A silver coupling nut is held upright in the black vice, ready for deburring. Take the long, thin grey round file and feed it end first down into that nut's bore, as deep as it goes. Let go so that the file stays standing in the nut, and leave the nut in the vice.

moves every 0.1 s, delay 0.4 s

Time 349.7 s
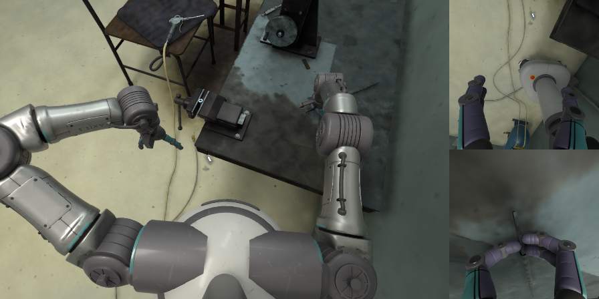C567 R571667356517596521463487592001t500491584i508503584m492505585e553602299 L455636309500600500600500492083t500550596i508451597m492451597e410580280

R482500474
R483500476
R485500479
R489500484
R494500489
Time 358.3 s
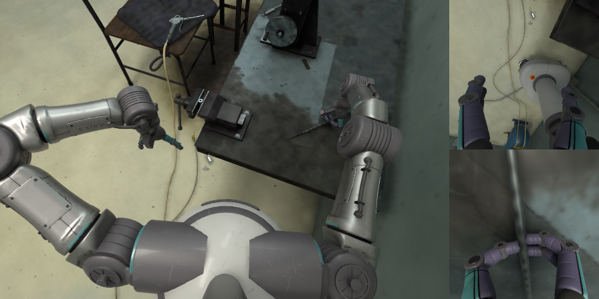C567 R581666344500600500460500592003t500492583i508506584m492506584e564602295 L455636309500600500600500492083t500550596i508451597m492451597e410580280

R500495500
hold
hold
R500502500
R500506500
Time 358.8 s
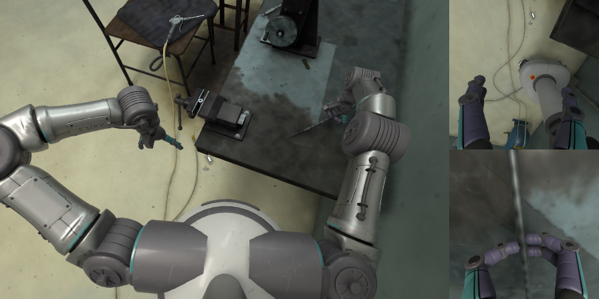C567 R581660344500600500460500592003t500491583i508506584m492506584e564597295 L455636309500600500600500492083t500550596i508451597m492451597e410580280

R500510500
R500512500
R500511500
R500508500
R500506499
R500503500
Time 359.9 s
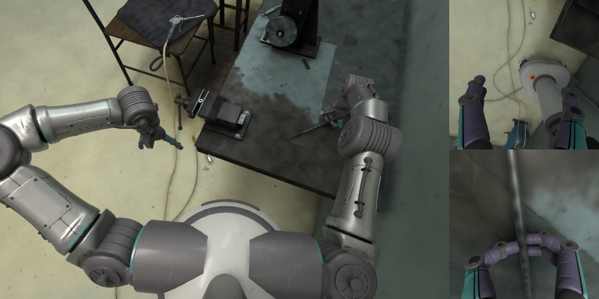C567 R581667344500600500460500592003t500491583i508505584m492506584e564602295 L455636309500600500600500492083t500550596i508451597m492451597e410580280

Rt500504498i500497498m500496498
Rt500499500i500500501m500500501
Ri500501500m500501500
Rt500499499
Ri500501499m500501499
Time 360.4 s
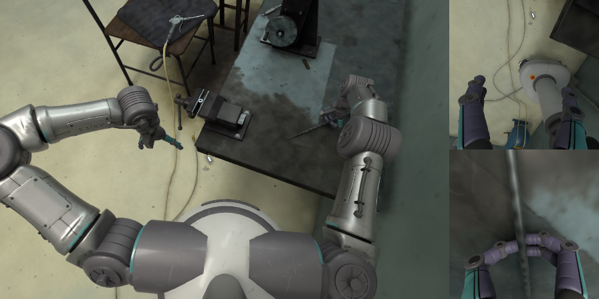C567 R581667344500600500460500592003t500491584i508505583m492505584e564603296 L455636309500600500600500492083t500550596i508451597m492451597e410580280

Rt500498499i500503499m500503499
Rt500494500i500508500m500508500
Ri500507501m500507500
Rt500497500
Rt500501500
Rt500501500
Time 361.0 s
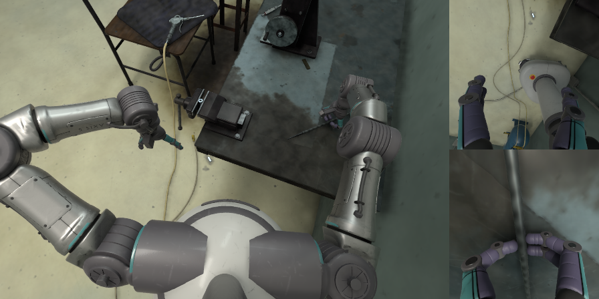C567 R581667344500600500460500592008t500488584i508508584m492508584e564603296 L455636309500600500600500492083t500550596i508451597m492451597e410580280

hold
R498500499
R497500498
R497499498
R497500498
R497502498
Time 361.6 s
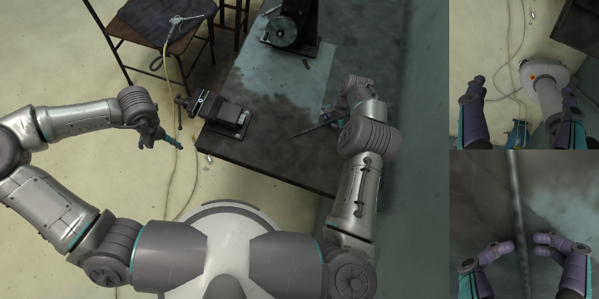C567 R581667344500600500460500592019t500484584i508514584m492514584e564603296 L455636309500600500600500492083t500550596i508451597m492451597e410580280

R499502500
Ri500501501m500501501
Rt500500501
hold
Ri500502501
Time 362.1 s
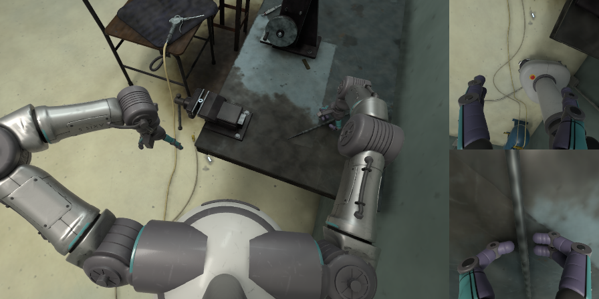C567 R579667343501600500460500592019t500484583i508514584m492514584e564600295 L455636309500600500600500492083t500550596i508451597m492451597e410580280

hold
R499500499m500502501
R497499498
R497500498t500500501i500502501m500502501
R499502499i500501501m500501501
Ri500500501m500500501
hold
R500502499
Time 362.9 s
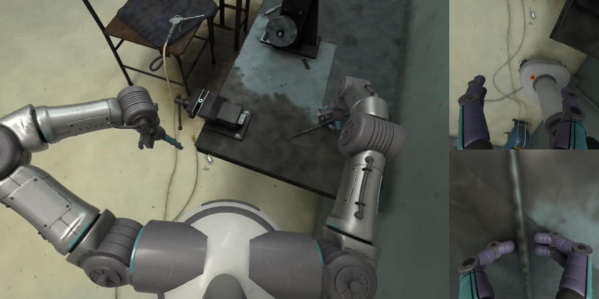C567 R578667343500600500460500592020t500484584i508515585m492515585e563599295 L455636309500600500600500492083t500550596i508451597m492451597e410580280

hold
Rm500499500
Rt500501500i500498500m500498500
Rt500504500i500495500m500495500
Rm500495500
Rt500504500i500495500m500495500
R500502500i500495500m500495500
Rt500502500i500495500m500495500
Rt500503500i500496500m500496500
Rt500498501i500496501m500500501
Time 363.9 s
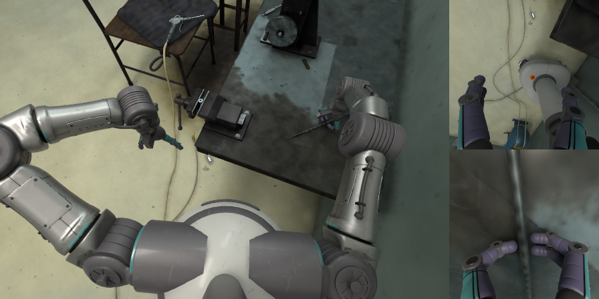C567 R578667343500600500460500592012t500488584i508511584m492511584e563599295 L455636309500600500600500492083t500550596i508451597m492451597e410580280

Rt500504497i500497498m500497498
Rt500510493i500493495m500492495
Rt500515488i500490492m500489492
Rt500513490
Rt500513491i500489494m500488494
hold
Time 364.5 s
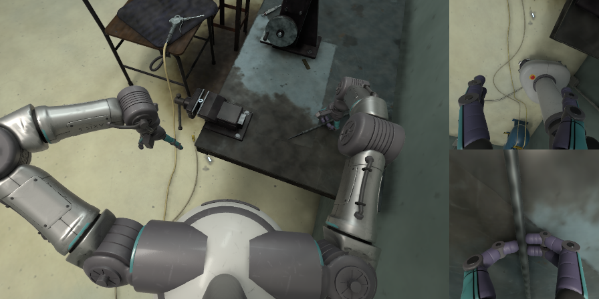C567 R578667343500600500460500592005t500490583i508506584m492506584e563599295 L455636309500600500600500492083t500550596i508451597m492451597e410580280

hold
R501500499m500488493
R501498499
R500494500
R500490500i500488492m500488492
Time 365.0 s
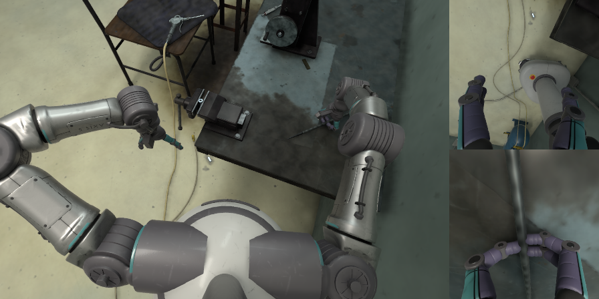C567 R578667343500600500460500592003t500492582i508506583m492506583e563599295 L455636309500600500600500492083t500550596i508451597m492451597e410580280

R500487500
R500485500
R500486500
R500490500
R500495500
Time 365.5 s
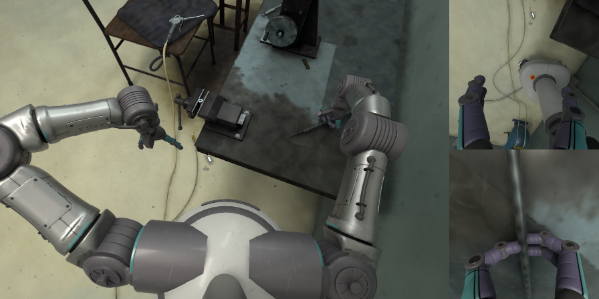C567 R578665342500600500460500592003t500492582i508506584m492506584e563598295 L455636309500600500600500492083t500550596i508451597m492451597e410580280

hold
hold
R496495500500501502500
R491489500499502504500
R484480501497503507500
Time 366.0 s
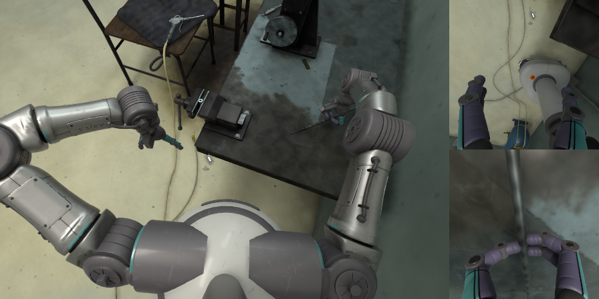C567 R578660343500600500460500592003t500492582i508506584m492506584e563594294 L455636309500600500600500492083t500550596i508451597m492451597e410580280

R478472501496505510500
R472466502496507513500
R468461502495507515500
R465460502495507515500
R465461502496508516500
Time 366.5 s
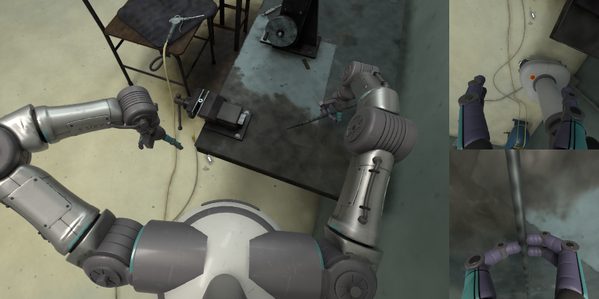C567 R573654343492600497463500593003t500492582i508506584m492506584e563592294 L455636309500600500600500492083t500550596i508451597m492451597e410580280

R465463501496509516500
R465464501496508516500
R465467502497508517500
R465469502498508517500
R464472502498508517500t500512492i500488491m500487491
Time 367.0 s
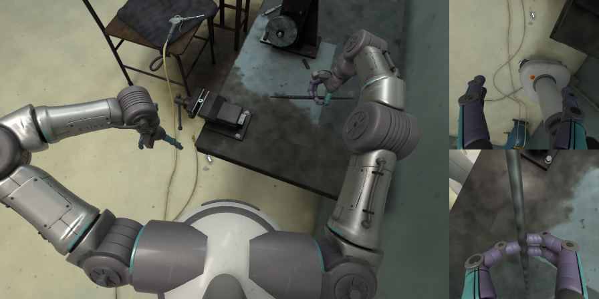C567 R555633344464593492477499597003t500492582i508506584m492506584e560587293 L455636309500600500600500492083t500550596i508451597m492451597e410580280

R464475502498509517500
R465479501499509517500
R465481501500508517500
R465483501501508517500
R465485501501508516500
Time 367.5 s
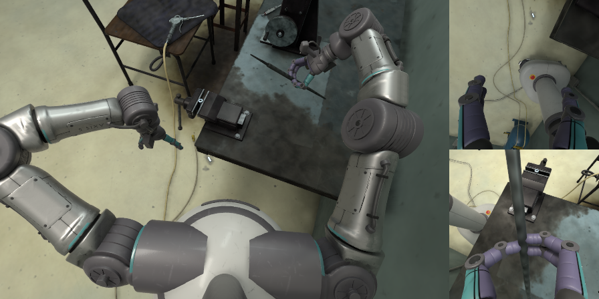C567 R535616345436577495493500600003t500492583i508506584m492506584e557583292 L455636309500600500600500492083t500550596i508451597m492451597e410580280

R464487501501508516500
R464489501502509517500
R465491501503509517500
R465492501503508517500
R464494502503508517500
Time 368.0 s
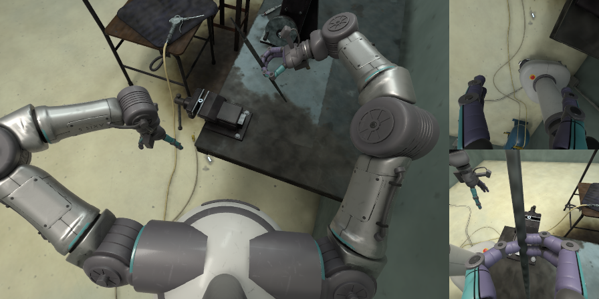C567 R515606346416553507508500600003t500491583i508506584m492505584e557577288 L455636309500600500600500492083t500550596i508451597m492451597e410580280

R463497502504508516500e499510506
R465501501505508515500e500516509
R468504500505507514500e502523513
R474507501504506512500e502526513
R481508501503505509500
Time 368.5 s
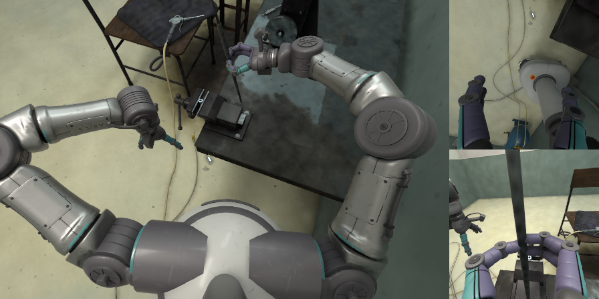C567 R495602347406523523524500597003t500491583i508506584m492505584e558577288 L455636309500600500600500492083t500550596i508451597m492451597e410580280

R489507500501503505500
R496505500
hold
hold
hold
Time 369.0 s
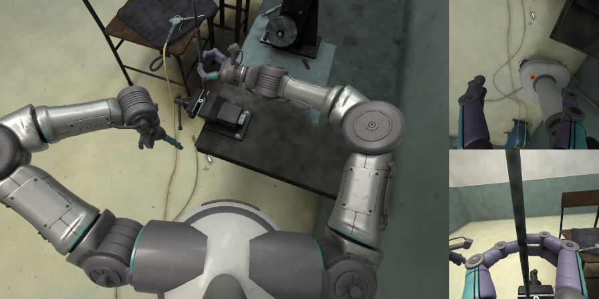C567 R480605348406501535535500594003t500491583i508506584m492505584e558588294 L455636309500600500600500492083t500550596i508451597m492451597e410580280

R499501502
R497502504
R495503508
R494504511501500500500
R494505511
R495506509
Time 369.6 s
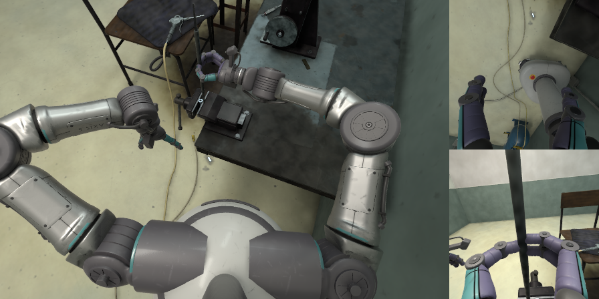C567 R480606348406500535535500594003t500491583i508506584m492505584e557590295 L455636309500600500600500492083t500550596i508451597m492451597e410580280

R497506506
R499506502
R500507501
R500507500
R500505500
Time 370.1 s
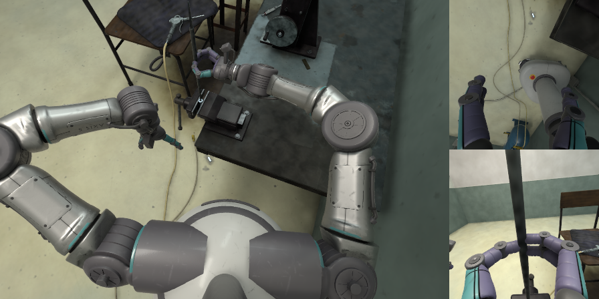C567 R477609353406500535535500594003t500491583i508506584m492505584e551593297 L455636309500600500600500492083t500550596i508451597m492451597e410580280

R500506500
hold
hold
hold
R500503500
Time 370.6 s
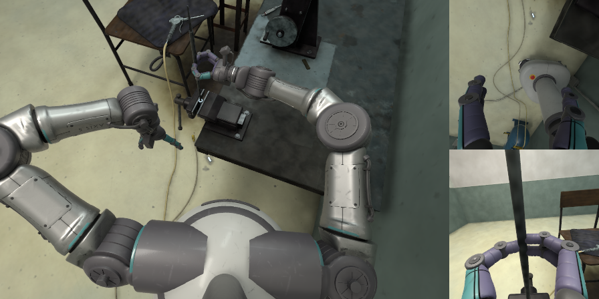C567 R481610357407500536536499593003t500491583i508506584m492505584e554594300 L459635312500600500600500491083t500550596i508451597m492451597e413578283

R500501500
R501500500
R501498500
R500498499
R500498498
hold
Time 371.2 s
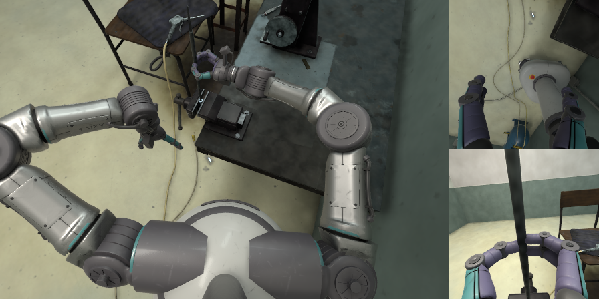C567 R480610357407500536536500593003t500491583i508506584m492505584e554594300 L459635312500600500600500491083t500550596i508451597m492451597e413578283

hold
hold
R500501500
R500503500
R500504499
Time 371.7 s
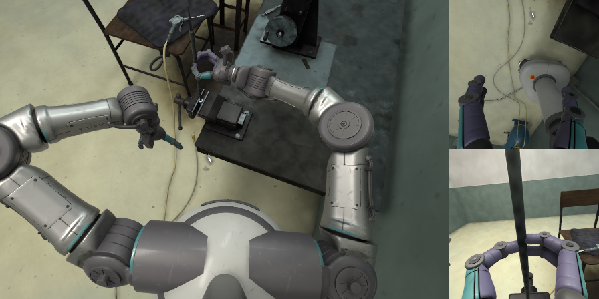C567 R477610353407500535535500593003t500491583i508506584m492505584e551594297 L455636309500600500600500492083t500550596i508451597m492451597e410580280

R500504499t500513491i500489493m500488490
hold
hold
hold
R500501500
R499503500
